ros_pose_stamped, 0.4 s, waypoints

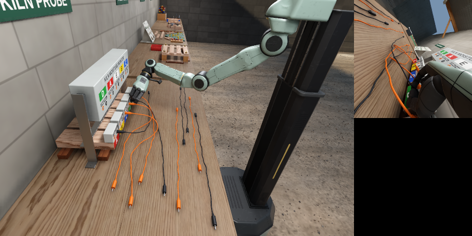R 758 -89 67, 45 25 -86, -5 96 26, 0, tips 25 47 126, 26 65 129, 8 54 78, -13 51 68. Base. Camera 535 939 622, -3 -85 -53, -100 0 6
pose: {position: {x: 0.7577, y: -0.0892, z: 0.0675}, orientation: {x: 0.008, y: 0.963, z: 0.133, w: 0.233}}
gripper: {position: 0.0000}
thumb: {thumb_x: 0.0247, thumb_y: 0.0466, thumb_z: 0.1261}
index: {index_x: 0.0263, index_y: 0.0650, index_z: 0.1288}
middle: {middle_x: 0.0081, middle_y: 0.0538, middle_z: 0.0776}
ring: {ring_x: -0.0135, ring_y: 0.0512, ring_z: 0.0684}
base: {forward: 0.0000, left: 0.0000, turn_left: 0.000}

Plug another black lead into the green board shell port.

pose: {position: {x: 0.7551, y: -0.0891, z: 0.0708}, orientation: {x: 0.007, y: 0.964, z: 0.132, w: 0.230}}
gripper: {position: 0.0136}
thumb: {thumb_x: 0.0220, thumb_y: 0.0322, thumb_z: 0.1293}
index: {index_x: 0.0233, index_y: 0.0794, index_z: 0.1304}
middle: {middle_x: 0.0081, middle_y: 0.0523, middle_z: 0.0898}
ring: {ring_x: -0.0135, ring_y: 0.0479, ring_z: 0.0791}
base: {forward: 0.0005, left: 0.0000, turn_left: 0.001}
